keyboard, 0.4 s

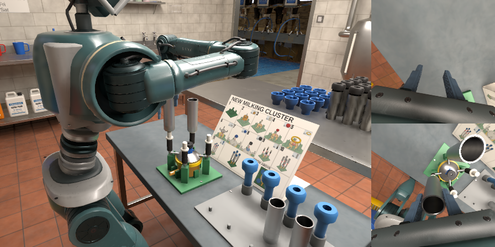R -61 304 888, 0 100 -1, 99 0 -11, 42. L -157 467 1154, 0 100 0, 100 0 -9, 46. Base. Camera 601, 0 40 92, 100 -1 0

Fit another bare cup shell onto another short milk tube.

R> f17 x10
